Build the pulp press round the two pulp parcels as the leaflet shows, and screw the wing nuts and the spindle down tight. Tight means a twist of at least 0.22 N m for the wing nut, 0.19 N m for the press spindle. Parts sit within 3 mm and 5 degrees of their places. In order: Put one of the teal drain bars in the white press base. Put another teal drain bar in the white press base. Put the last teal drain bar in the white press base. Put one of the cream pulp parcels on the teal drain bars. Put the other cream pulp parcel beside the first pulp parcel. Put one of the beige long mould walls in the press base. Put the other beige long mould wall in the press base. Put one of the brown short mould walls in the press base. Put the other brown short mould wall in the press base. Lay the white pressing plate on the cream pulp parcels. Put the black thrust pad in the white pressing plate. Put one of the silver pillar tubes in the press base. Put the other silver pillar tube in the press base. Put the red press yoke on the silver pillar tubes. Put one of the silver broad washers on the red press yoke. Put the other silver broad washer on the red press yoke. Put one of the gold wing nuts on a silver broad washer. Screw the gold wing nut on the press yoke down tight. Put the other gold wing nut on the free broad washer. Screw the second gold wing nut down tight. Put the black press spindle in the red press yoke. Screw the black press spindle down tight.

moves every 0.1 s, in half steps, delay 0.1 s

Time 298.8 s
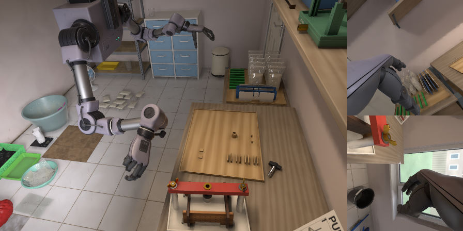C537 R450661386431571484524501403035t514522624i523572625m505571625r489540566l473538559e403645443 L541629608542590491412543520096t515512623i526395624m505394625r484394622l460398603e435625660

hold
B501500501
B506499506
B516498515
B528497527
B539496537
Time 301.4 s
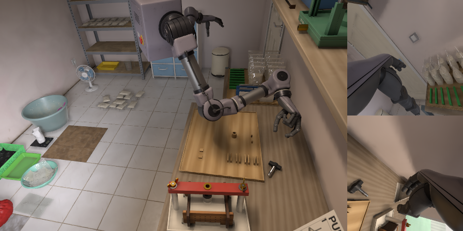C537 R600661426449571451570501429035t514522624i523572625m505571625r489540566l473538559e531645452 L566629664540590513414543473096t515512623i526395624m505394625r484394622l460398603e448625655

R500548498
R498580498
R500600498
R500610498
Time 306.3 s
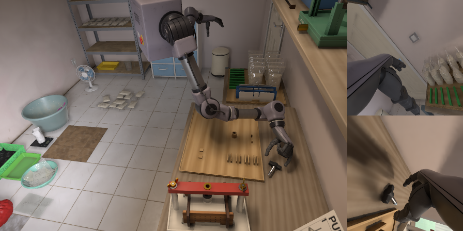C537 R601700426448570451571503429048t515504624i525591626m505544574r489540566l473538559e529650464 L566629664540590513414543472096t515512623i526395624m505394625r484394622l460398603e449625655

R504524501500500502500i500497499
R504524499t500505500i500498500
R504526501t500514500i499488500m500500498r500500498l500500498
R502528500500498500500t500501500i500497500m500499500r500500499l500500501
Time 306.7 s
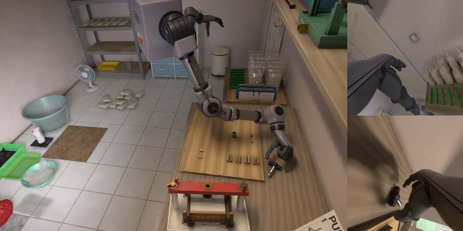C537 R602706426447569451571503429043t515508624i524587626m505544574r489540566l473538559e531650466 L566629664541590513414543472096t515512623i526395624m505394625r484394622l460398603e449625655

R500528500t500496500i500501500m500500501r500501500l500500501
R500520502m500500501r500500501l500500501
hold
hold
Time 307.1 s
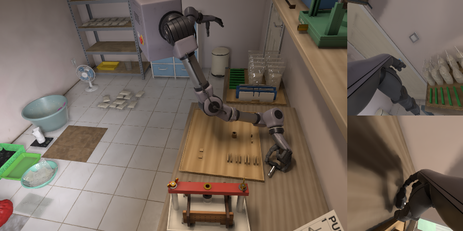C537 R602710426448569450571503430043t515507625i524586626m505544574r489540566l473538560e533650468 L566629664540590513414543472096t515512623i526395624m505394625r484394622l460398603e449625655

Rt500501500i500499500
R500500498t500505500i500495500
Rt500508500i499491500
Rt500501500i500498500
Rt500509499i499491499m500500499r500500499l500500499
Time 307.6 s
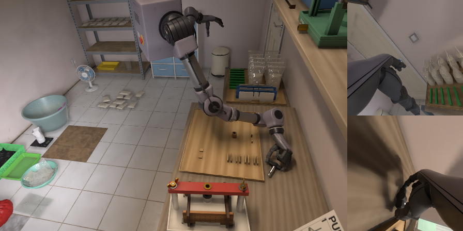C537 R603710426448569450571503430036t515511624i524580626m505544574r489540566l473538560e533650468 L566629664540590513414543472096t515512623i526395624m505394625r484394622l460398603e449625655

Rt501523497i498478496m500500497r500500497l500500497
Rt503537491i497464489
Rt504538490i497463488m500500497r500500497
Rt506541488i497461486m500500497r500500497l500500498
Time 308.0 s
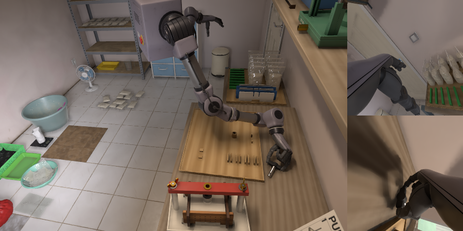C537 R602711426448569450571503430031t513514624i523578626m505544572r489540563l473538557e533650468 L566629664540590513414543472096t515512623i526395624m505394625r484394622l460398603e449625655

Rm500500497l500500498
Rt507536490i497464488m500500497r500500497l500500498
Rt506530493i497470492m500500497r500500497l500500498
Rt506524495i498476494m500500497l500501498
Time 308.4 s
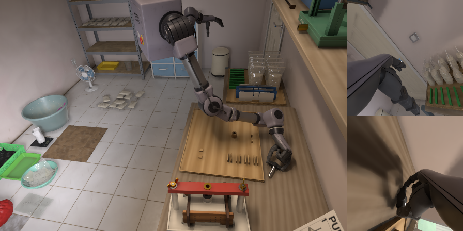C537 R602711426448569450571503430031t513515624i523578626m505544568r489540560l473538555e533650468 L566629664540590513414543472096t515512623i526395624m505394625r484394622l460398603e449625655

R500496500i498475494m500500497r500501497l500501498
R502480500502500500500t506537490i497464488m500500497l500501498
R506458503505500497500t506540488i497461486m500501498
R519432507516498487500t505542487i496459485m500501498r500501499l500501499
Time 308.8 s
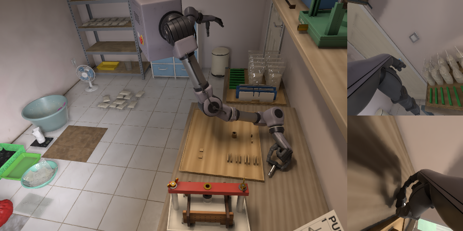C537 R603708426448570451571504430031t514515624i523578626m505544564r488541557l473539552e532650467 L566629664540590513414543473096t515512623i526395624m505394625r484394622l460398603e449625655

R532416514528498476500r500502499l500501499
R544404518538496468500t507542487
R554396519545496463500
R555394522549496464500
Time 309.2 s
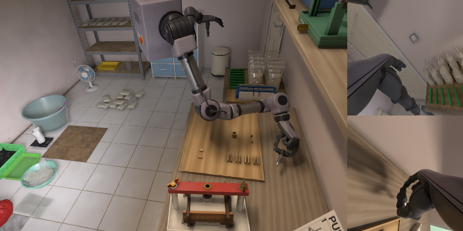C537 R610691430464587467574505433031t512515624i523578626m505545563r488543556l472540551e528648457 L566629664541590513414543473096t515512623i526395624m505394625r484394622l460398603e449625655

R555394522549496464500
R553396521549494462500
R551400521547494463500
R547404520544496465500
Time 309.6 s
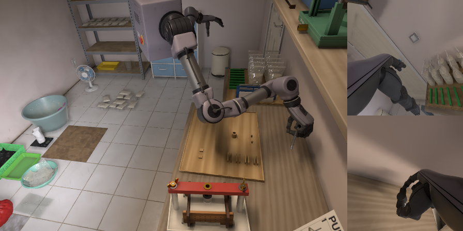C537 R622670436490599499578508438031t513515624i523578626m505545563r488543556l472540551e529637436 L566629664541590513414543473096t515512623i526395624m505394625r484394622l460398603e448625655

R544416518542496469500t509542486l500501500
R534436516535498475500
R525456510523498484500
R515476507514500490500
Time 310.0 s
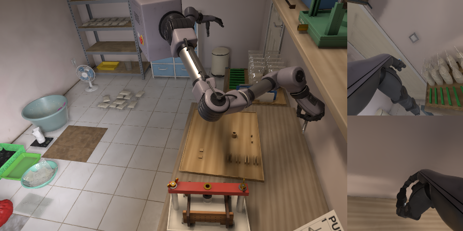C537 R631654441509596525581508442031t514515624i523579626m505545563r488543556l472540551e528614415 L566629664541591513414543472096t515512623i526395624m505394625r484394622l460398603e448625655

hold
hold
R500500500
B499500500
B495499499
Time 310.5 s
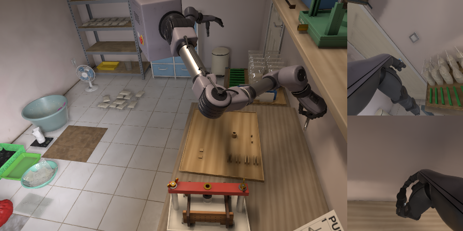C537 R632652441511595529581508442031t514515624i523579626m505545563r488543556l472541551e528608412 L566629664540590513414543472096t515512623i526395624m505394625r484394622l460398603e449625655

B488498497
B479496495
B470495493
B462493492
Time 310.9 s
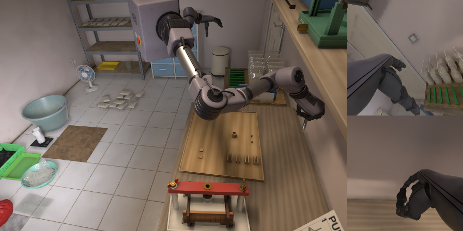C537 R628652438512595529581508442031t514515624i523579626m505545563r488543556l472541551e523608409 L563629661541590513414543473096t515512623i526395624m505394625r484394622l460398603e445625653

B455492490
B449491489
Rt509541487 B442491487
B437490486
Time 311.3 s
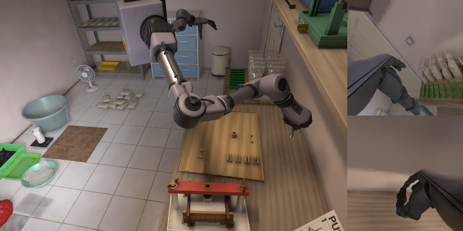C537 R608652425512595528579508440031t514515624i523579626m505545563r488543556l472541551e503608399 L550629650541590512413543476096t515512623i526395624m505394625r484394622l460398603e432625645

B433489486
B432488486
B430488485
B429488484
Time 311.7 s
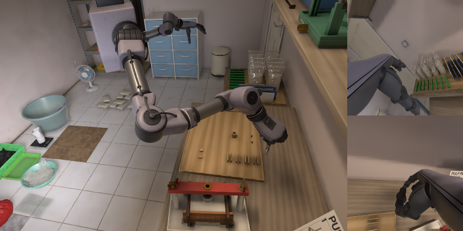C537 R578652407513595528577508436032t517515625i523578626m505545563r488543556l472541551e472608385 L529629634541591510412542479096t515512623i526395624m505394625r484394622l460398603e412625635

B431489484
R502498500 B433489485
B436490486
Rt505542486 B438490487
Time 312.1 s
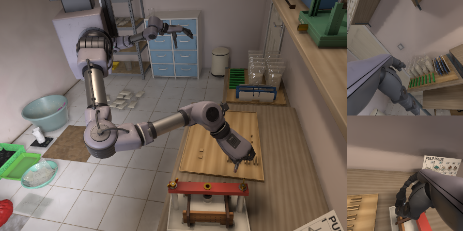C537 R545652389515595527574508433032t517515625i523578626m505545563r488543556l472541551e439608372 L507629618542591508411542483096t515512623i526395624m505394625r484394622l460398603e389625624

B443490488
B451491489
B459493490
B466494492
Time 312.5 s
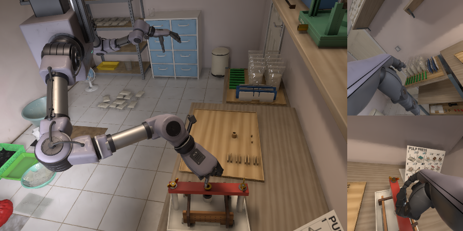C537 R517652375516595527571508430031t515515624i523579626m505545563r488543556l472541551e411608362 L488629605542591507410542487096t515512623i526395624m505394625r484394622l460398603e371625616

B473495494
B482497496
B491499498
hold
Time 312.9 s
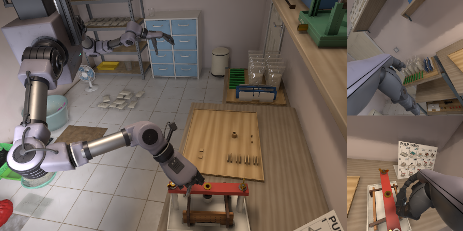C537 R504652368516595526570508429031t515515624i523579626m505545563r488543556l472541551e397608358 L478629599542591506410542488096t515512623i526395624m505394625r484394622l460398603e361625612

hold
hold
hold
R502498500502500498500
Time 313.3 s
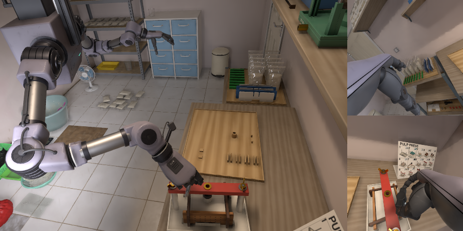C537 R504652368516595526570508429031t515515624i523579626m505545563r488543556l472541551e396608358 L478629600542590506410543488096t515512623i526395624m505394625r484394622l460398603e361625612

R514490502510498490500
R528484505522496479500
R543488509534494469500
R553496513541494462500
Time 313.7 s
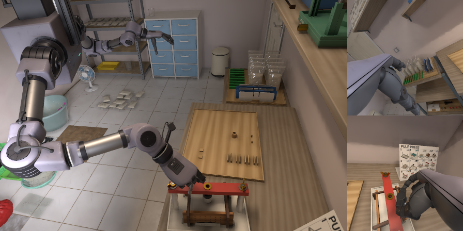C537 R506650369523592533571508430031t515515624i523579626m505545563r488543556l472541551e395602355 L478629600542590506410543488096t515512623i526395624m505394625r484394622l460398603e361625612

R545506512536496468500
R529512507524498478500
R518510503514498488500
R510506502507500493500
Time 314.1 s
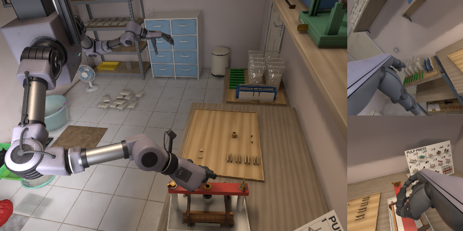C537 R516650372539574555575509435031t514515624i523579626m505545563r488543556l472541551e395609358 L478629600542590506410543488096t515512623i526395624m505394625r484394622l460398603e361625612

hold
hold
R500500500
hold
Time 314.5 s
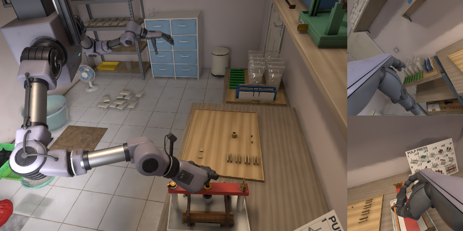C537 R517651373541571557576509435031t514515624i523579626m505545563r488543556l472541551e396611360 L478629599542590506410543488096t515512623i526395624m505394625r484394622l460398603e361625612

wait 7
R502500500
hold
hold
R502498500
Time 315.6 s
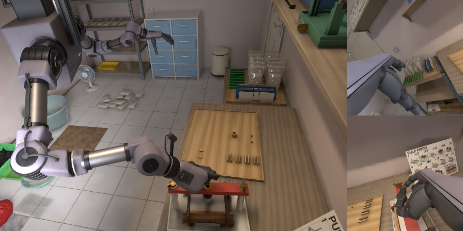C537 R517651373541571557576509435031t514515624i523579626m505545563r488543556l472541551e396612360 L478629600542590506410543488096t515512623i526395624m505394625r484394622l460398603e361625612

Rt509542486
R500500500
R500506500500500502500
R502514500
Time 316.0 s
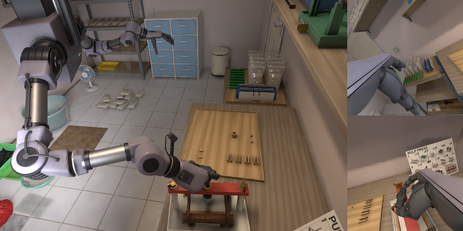C537 R518651373541571557576509435032t516515625i523579626m505545563r488543556l472541551e396612360 L478629600542590506410543488096t515512623i526395624m505394625r484394622l460398603e361625612

R504518503500500502500
R500520502
R500522500t505542486
R498528498
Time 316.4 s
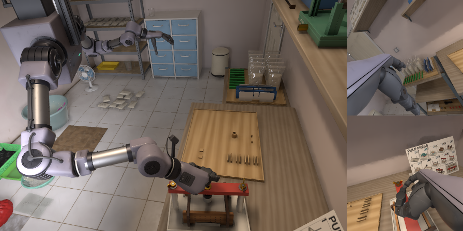C537 R518654373540572557576509435032t518515625i523579625m505545563r488543556l472541551e397616363 L478629600542590506410543488096t515512623i526395624m505394625r484394622l460398603e361625612

R496534501
R493540503t498542486
hold
hold
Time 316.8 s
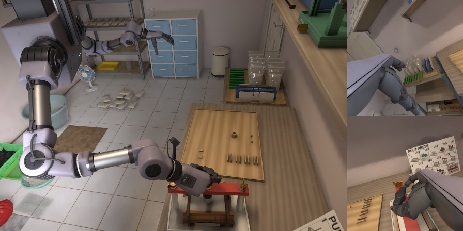C537 R519656373541571557576508436031t522516624i523578625m505545563r488543556l472541551e397618364 L479629599542590506410543488096t515512623i526395624m505394625r484394622l460398603e361625612

Rt503535487i497466485
hold
R500498498t509534487i497465485
hold
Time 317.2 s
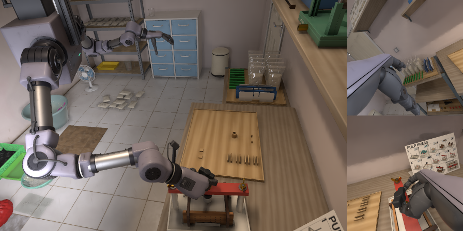C537 R518660373540572557576509435017t511525623i523569624m505545563r488543556l472541551e397621366 L478629599542590506410543488096t515512623i526395624m505394625r484394622l460398603e361625612

hold
R500500500
Rt509536486
R498500500
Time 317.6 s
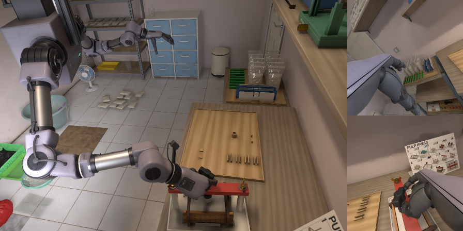C537 R518660373540572557576509435018t513524623i522569625m505545563r488543556l472541551e397621366 L478629599542590506410543488096t515512623i526395624m505394625r484394622l460398603e361625612

hold
hold
Rt504519495i498481494
Rt499500500i500499500
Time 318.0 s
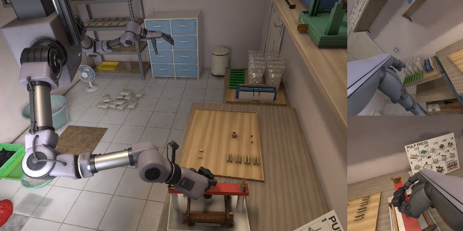C537 R517660373540572557576509435018t514524623i522569625m505545563r488543556l472541551e397621366 L478629599542590506410543488096t515512623i526395624m505394625r484394622l460398603e361625612

Ri500501500
Rt500499500
hold
Rt501499500i500501500
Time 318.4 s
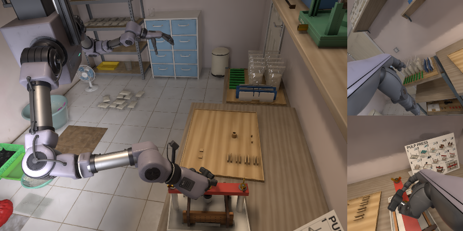C537 R517660373540572557576509435020t514523624i523571625m505545563r488543556l472541551e397621366 L478629599542590506410543488096t515512623i526395624m505394625r484394622l460398603e361625612

R500502500t501494500i501506500m500499505r500498504l500498503
Rt501491501i501510501m500500506r500497506l500499504
Rt501489501i501512501m500500506r500498507l500499504
Rt500488500i501512500m500500506r500499506l500499505
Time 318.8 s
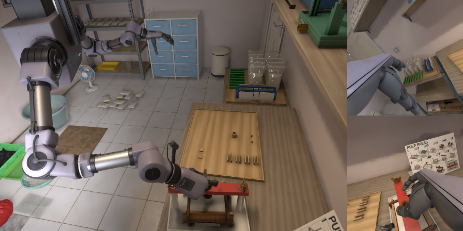C537 R518660373540572557576509435030t515516624i523578626m505544568r489541560l473539554e397621366 L478629599542590506410543488096t515512623i526395624m505394625r484394622l460398603e361625612

Rt500492500m500499505r500500504
Ri500503500m500499504r500500503l500499503
Rl500499502
Rm500500501
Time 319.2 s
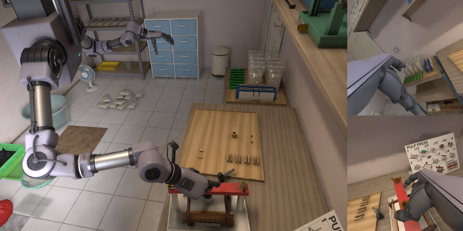C537 R518660373540572557576510435044t515507624i524587626m505543573r489540565l473538558e397621366 L478629599542590506410543488096t515512623i526395624m505394625r484394622l460398603e361625612

R502498502495500505500
R502496502486500512500
R505494505470500519500
R505494507457500529500
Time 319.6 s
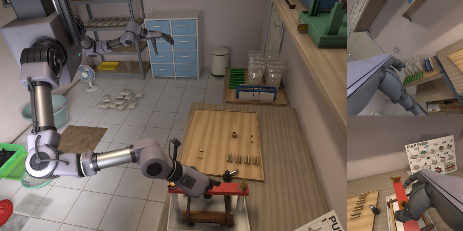C537 R518660373536578552575509435044t515506624i524587626m505543574r489540566l473537560e398622367 L478629599542590506410543488096t515512623i526395624m505394625r484394622l460398603e361625612

R507492507447500538500
R509492510444500541500
R507494509449500538500
R505496507458500531500
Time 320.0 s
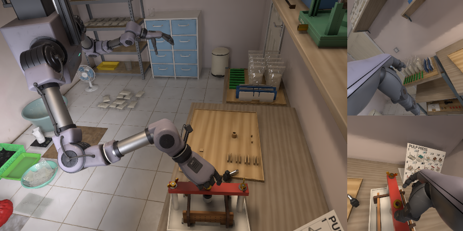C537 R518659373513598518574503433043t515506624i524586626m505543574r489540566l473537560e411633382 L478629599542590506410543488096t515512623i526395624m505394625r484394622l460398603e361625612

R503498494470500521500
R504500478
R503502468495500503500
R502500464
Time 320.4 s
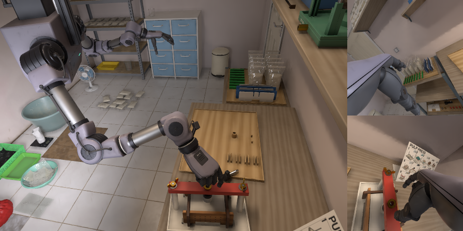C537 R518659370501600501574500432043t515506624i524586626m505543574r489540566l473537560e422637394 L478629600542590506410543488096t515512623i526395624m505394625r484394622l460398603e361625612

R502500476
R502500488
hold
hold
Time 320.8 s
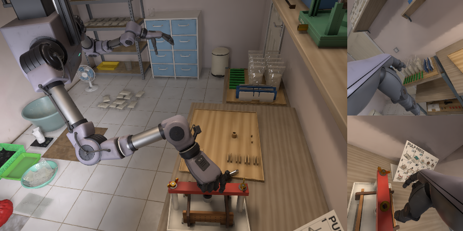C537 R519659366501600501574500432043t515506624i524586626m505543574r489540566l473537560e422635391 L478629599542590506410543488096t515512623i526395624m505394625r484394622l460398603e361625612

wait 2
R501500516
R505500531
R519502542
R538502541
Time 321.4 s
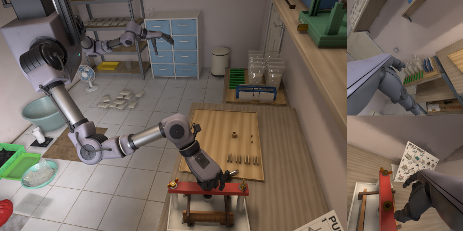C537 R519659369501600501574500432043t515506624i524586626m505543574r489540566l473537560e423636394 L478629599542590506410543488096t515512623i526395624m505394625r484394622l460398603e361625612

R555500524
R561500500500498500500
R549500474500496500500
R534500455500494500500
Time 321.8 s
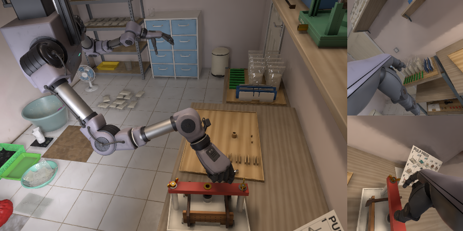C537 R529659374500600501574500433043t515506624i524586626m505543574r489540566l473537560e433634403 L478629600542590506410543488096t515512623i526395624m505394625r484394622l460398603e361625612

R510502443498494500500
R485502443498492500500
R461502457500490500500
R446502481500488500500
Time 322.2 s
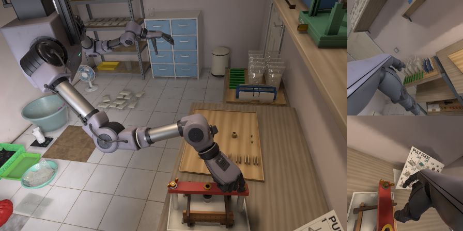C537 R533659364500600500577500437043t515506624i524586626m505543574r489540566l473537560e436630399 L478629599542590506410543488096t515512623i526395624m505394625r484394622l460398603e361625612

R445502511500486500500
R454502535500486500500
R473502554500484500500
R498502562502484500500
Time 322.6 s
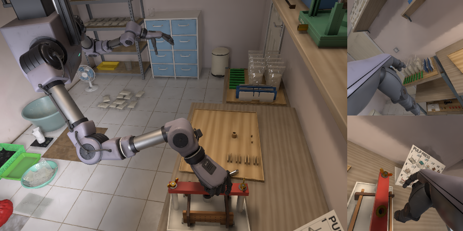C537 R522660365500600500583500444043t515506624i524586626m505543574r489540566l473537560e423633390 L478629599542591506410543488096t515512623i526395624m505394625r484394622l460398603e361625612

R526502561502482500500
R547500547500482500500
R559500520500480500500
R561500498500478500500
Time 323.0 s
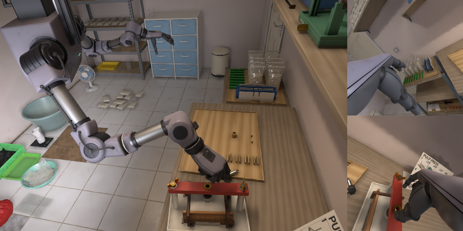C537 R525660377500600500589500455043t515506624i524586626m505543574r489540566l473537560e426636397 L478629600542590506410543488096t515512623i526395624m505394625r484394622l460398603e361625612

R549500472500478500500
R530500456500480498500
R501502447500478498500
R476502451500476498500
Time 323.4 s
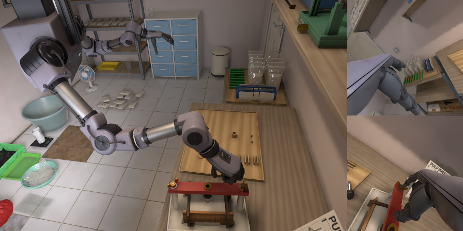C537 R536660373500600501595500470043t515506624i524586626m505543574r489540566l473537560e435630398 L478629600542590506410543488096t515512623i526395624m505394625r484394622l460398603e361625612

R454502470500476500500
R444502495500476500500
R445502525500476500500
R455502547500476500500
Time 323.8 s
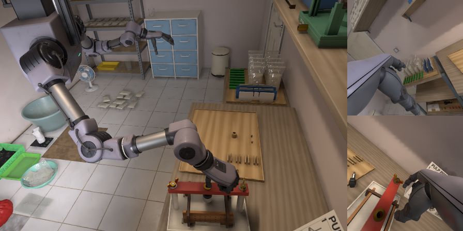C537 R528661366500600500599500487043t515506624i524586626m505543574r489540566l473537560e426628386 L478629599542590506410543488096t515512623i526395624m505394625r484394622l460398603e361625612

R479500563502476500500
R503500567502474500500
R528502560502474500500
R548502543500476500500
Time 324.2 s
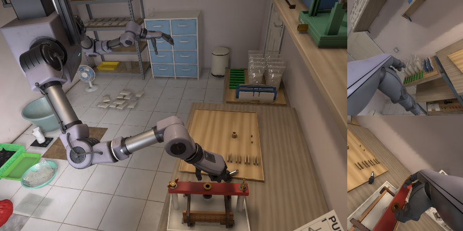C537 R523661378500600500600500505043t515506624i524586626m505543574r489540566l473537560e420631385 L478629599542591506410543488096t515512623i526395624m505394625r484394622l460398603e361625612

R556500516500476500500
R554500491500476500500
R538500466500476500500
R518500454500476500500
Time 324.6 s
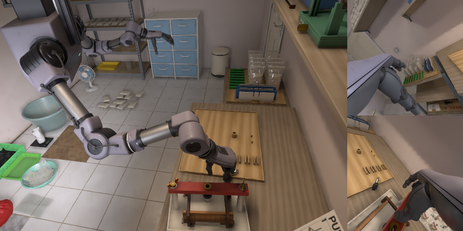C537 R533661382500600500597500523043t515506624i524586626m505543574r489540566l473537560e433628393 L478629600542590506410543488096t515512623i526395624m505394625r484394622l460398603e361625612

R488500451500478500500
R465502457500478500500
R445504476500480500500
R439502502500480498500
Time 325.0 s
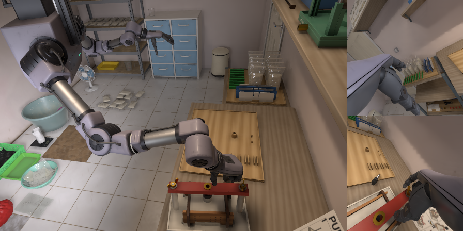C537 R532662373500600501592500540043t515506624i524586626m505543574r489540566l473537560e435622388 L478629599542590506410543488096t515512623i526395624m505394625r484394622l460398603e361625612

R442502531500480500500
R457502551500480500500
R483502564502482500500
R509500564502484500500
